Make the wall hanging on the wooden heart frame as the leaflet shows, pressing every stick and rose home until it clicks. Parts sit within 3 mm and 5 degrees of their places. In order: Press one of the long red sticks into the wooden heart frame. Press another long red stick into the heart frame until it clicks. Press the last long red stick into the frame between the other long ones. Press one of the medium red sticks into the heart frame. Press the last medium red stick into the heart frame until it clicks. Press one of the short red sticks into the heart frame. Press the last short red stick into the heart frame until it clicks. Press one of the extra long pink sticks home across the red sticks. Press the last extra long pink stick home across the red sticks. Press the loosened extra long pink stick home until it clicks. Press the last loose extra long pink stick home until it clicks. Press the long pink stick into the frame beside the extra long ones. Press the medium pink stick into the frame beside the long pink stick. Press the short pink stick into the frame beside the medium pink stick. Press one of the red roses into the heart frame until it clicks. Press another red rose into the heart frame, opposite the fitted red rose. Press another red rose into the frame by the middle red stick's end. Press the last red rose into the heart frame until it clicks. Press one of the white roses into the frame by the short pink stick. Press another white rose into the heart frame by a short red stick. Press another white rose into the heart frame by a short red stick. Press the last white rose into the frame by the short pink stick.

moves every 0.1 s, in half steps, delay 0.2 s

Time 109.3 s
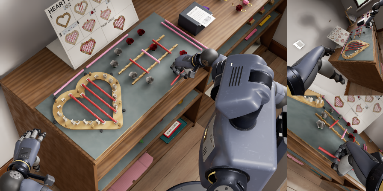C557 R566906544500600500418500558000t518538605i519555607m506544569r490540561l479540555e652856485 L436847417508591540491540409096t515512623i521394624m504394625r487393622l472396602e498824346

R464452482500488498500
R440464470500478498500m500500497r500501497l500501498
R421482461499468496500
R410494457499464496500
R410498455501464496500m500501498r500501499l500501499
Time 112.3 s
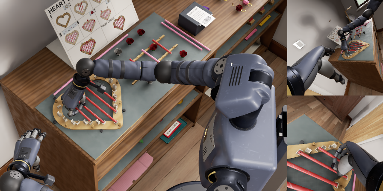C557 R459901491511599511434516427000t518538605i519555608m506545563r490543556l478542551e545855509 L436847417508591540491540409096t515512623i521394624m504394625r487393622l472396602e498824346

hold
R502506500497498495500
R502510500493498491500
R500512500
R500512500t502519489
R502514500
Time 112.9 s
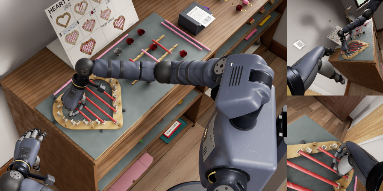C557 R459902491514599509435516426000t518538605i519555608m506545563r490543556l478542551e544855508 L436847417508591540491540409096t515512623i521394624m504394625r487393622l472396602e498824346

R502514500
R500514500
R500516500
R500518500
R500520500
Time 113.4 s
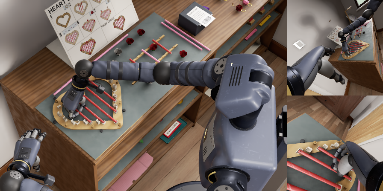C557 R459905491514599508435516426000t518538605i519555607m506545563r490543556l478542551e544855507 L436846417508591540491540409096t515512623i521394624m504394625r487393622l472396602e498824346

R500520500t503518491
R502522500
R502522500
R502522500t502520488i504482487
hold
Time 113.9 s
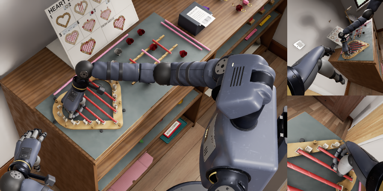C557 R459907491514599509435516426000t518537604i519554606m506545563r490543556l478542551e544855507 L437846417508591540491540409096t515512623i521394624m504394625r487393622l472396602e498824346

hold
R502516500t501510495i502490494
R502508500t500500501i500499500
R502504500t500498500i500501500
R502502500t500497501i500503500
R502500500t500496501i500503500
R502496500i500503500
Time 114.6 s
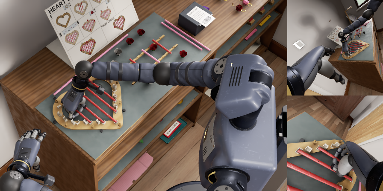C557 R459906491514599509435516426000t518536604i519556606m506545563r490543556l478542551e544855507 L436847417508591540491540409096t515512623i521394624m504394625r487393622l472396602e498824346

R504480503t500497501
R508462511t500499500i499502500m500500501
R531456535495500503500i499503501m500499505r500498504l500498504
R557464560493500507500t500500501i499503501m500498507r500499504l500499503
R575480577493500509500m500499507r500498507l501498504
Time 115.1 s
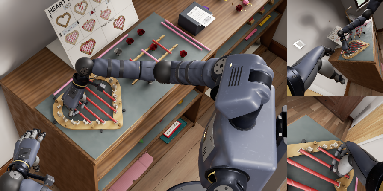C557 R460901492514599508435516426005t518532605i518560606m506545564r490543556l478541551e545855509 L436847417508591540491540409096t515512623i521394624m504394625r487393622l472396602e498824346

R578494583493500509500t500499501m500500506l501499504
R578500585493500509500i500501501m500500502r500499505l501499504
R578500583491500509500m500500502r500500502l500500503
R580500584491500509500m500500502r500500502
R580502584493500509500
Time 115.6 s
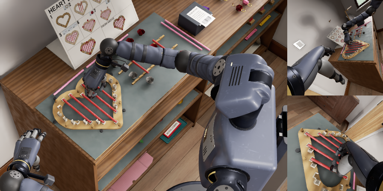C557 R482897515505600501434503425007t518531606i518563608m506543572r490540565l479539558e571856526 L436847417508591540491540409096t515512623i521394624m504394625r487393622l472396602e498824346

R580502584493500509500m500501501
R580500584493500509500
R578500585493500509500
R578502583493500507500
R577504579491500507500
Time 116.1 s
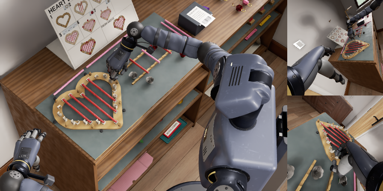C557 R503897537495600494434492425007t518531606i518563608m506544574r490540566l478539559e592852533 L436847417508591540491540409096t515512623i521394624m504394625r487393622l472396602e498824346

R569502574493500507500
R552502555
R533504536
R514506514
R502508502
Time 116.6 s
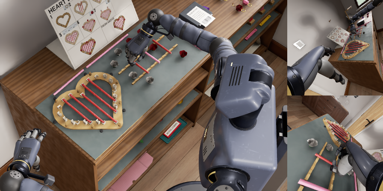C557 R519898554490599489435485426007t518531606i518563608m506544574r490540566l478539559e601849535 L436847417508591540491540409096t515512623i521394624m504394625r487393622l472396602e498824346

R498508498500500500500
R498504498
hold
hold
R500504498505500497500
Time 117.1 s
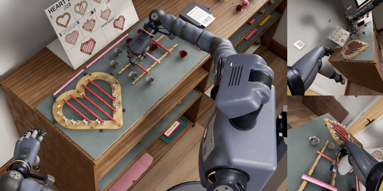C557 R519899554490599489435485426007t518531606i518563608m506544574r490540566l478539559e600849535 L436847417508591540491540409096t515512623i521394624m504394625r487393622l472396602e498824346

R500510498507500493500
R500512500509500491500
R500512500509502491500
R500512500509502491500
R500514498509500493500
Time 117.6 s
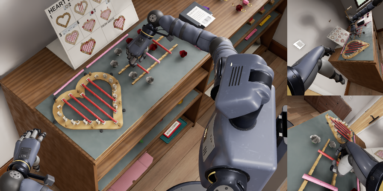C557 R519902554496600495434493425007t518531606i518563608m506544574r490540566l478539559e600849536 L436847417508591540491540409096t515512623i521394624m504394625r487393622l472396602e498824346

R500516500507500495500
R500518498503500496500
hold
hold
R500500500
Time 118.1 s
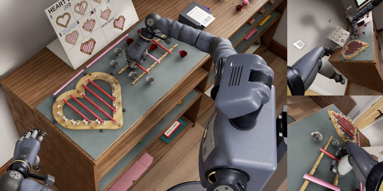C557 R519906554500600500433500425007t518531606i518563608m506544574r490540566l478539559e600849536 L436847417508591540491540409096t515512623i521394624m504394625r487393622l472396602e498824346

R500500500
Rt499504501i500495500
Rt499505500
Ri501495500
Ri501494500
hold
Rt501500499i501496498
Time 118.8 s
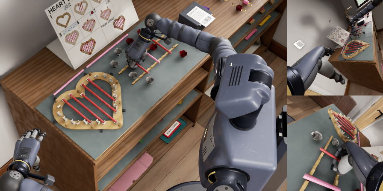C557 R519906554500600500433500425001t517535606i518558608m506544574r490540566l478539559e599849535 L436847417508591540491540409096t515512623i521394624m504394625r487393622l472396602e498824346

Rt502510494i502490492m500500498r500500498l501500498
Rt503518488i504483486m500500497r500500497
R500498500t503520486i504482486m500500497l501501497
R500486500t503521487i504481487m500500497r500500497
R494472497t503520489i504481488m500500497r500500497l501500498
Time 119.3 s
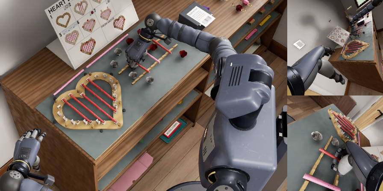C557 R519906554500600500433500425000t518537604i519554606m507544572r490540564l479539557e599849535 L436847417508591540491540409096t515512623i521394624m504394625r487393622l472396602e498824346

R480464487500500502500m500500497l500500498
R462462474497500504500i504480486m500500497r500500497l500500498
R442474458493500505500
R427488448491500507500m500500497r500501497l500501498
R420498443491500507500
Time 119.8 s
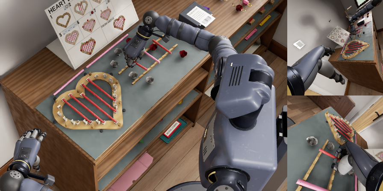C557 R513898550498600498433498425000t517538604i519555608m507544567r490540560l479540554e596849536 L436847417508591540491540409096t515512623i521394624m504394625r487393622l472396602e498824346

R418500442493502509500m500500497r500501498l500501498
R420500445493502509500
R423502447491500507500
R433506453493500505500m500501499r500501499l500501499
R445512461
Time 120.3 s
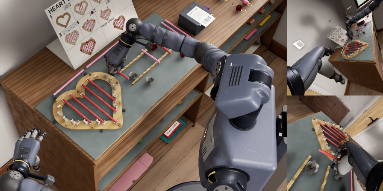C557 R492897535492599490433487426000t517538604i519555608m507544564r490541557l478541552e580854530 L436847417508591540491540409096t515512623i521394624m504394625r487393622l472396602e498824346

R469516477499500504500
R491516493r499501499
R502512500
R502506502
hold
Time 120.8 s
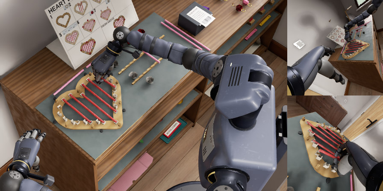C557 R482901528489599488434484427000t517538604i519555608m507545563r490542556l478542551e574857527 L436847417508591540491540409096t515512623i521394624m504394625r487393622l472396602e498824346

hold
hold
hold
R502502500502506498500
R502504500502512498500
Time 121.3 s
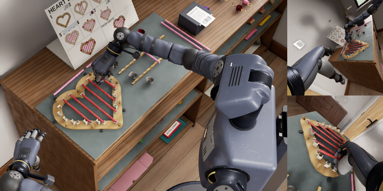C557 R482901529489599488434484427000t517538604i519555608m507545563r490543556l478542551e574857527 L436847417508591540491540409096t515512623i521394624m504394625r487393622l472396602e498824346

R502506502502514498500
R502506502502514498500
R502508502
R500510502t504519489i505480484
R500514500
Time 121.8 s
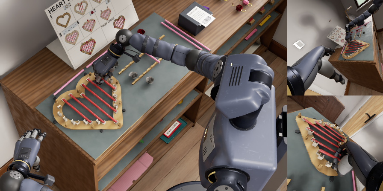C557 R482903529490599491427486434000t517538604i519555608m507545563r490543556l478542551e577858526 L436847417508591540491540409096t515512623i521394624m504394625r487393622l472396602e498824346

R500514498
R500510498
R500506500
hold
hold
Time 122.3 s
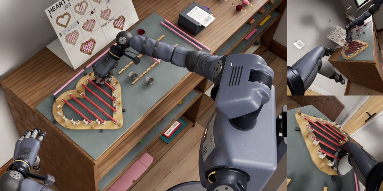C557 R482906529490599491427486434000t517538604i519554607m507545563r490543556l478542551e576859526 L436847417508591540491540409096t515512623i521394624m504394625r487393622l472396602e498824346

Rt503514492i504484489
Rt501505498i501494497
Rt500499500i500501500
Rt500498500i500502500
Rt500497501i500503500
Rt500496501i499503500
hold
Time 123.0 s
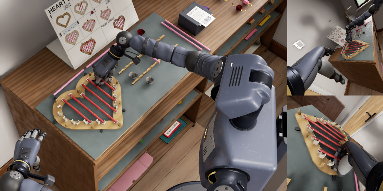C557 R482906529490599491427486434001t517535604i519557607m507545563r490543556l478542551e576859526 L436847417508591540491540409096t515512623i521394624m504394625r487393622l472396602e498824346

Rt500497500
Rt500497500i500502500
R500502500
hold
R500500500
hold
R500494500505494495500
R500486500510490489500
R498480500512488486500t500501501i499502501m500500502r500499501l500499501
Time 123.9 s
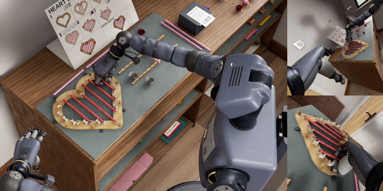C557 R482906529490599491427487433006t517531604i518560607m507545563r490543556l478542551e576858526 L436847417508591540491540409096t515512623i521394624m504394625r487393622l472396602e498824346

R500480500512488488500m500499506r501497503l501497503
R500486502509492493500t501501501m500498507r500498506l501497504
R500496500503496496500i500501500m500499507l501499505
Rt501500501m500500505r500500503l500500504
R500500500500500500500m500500502r500500502
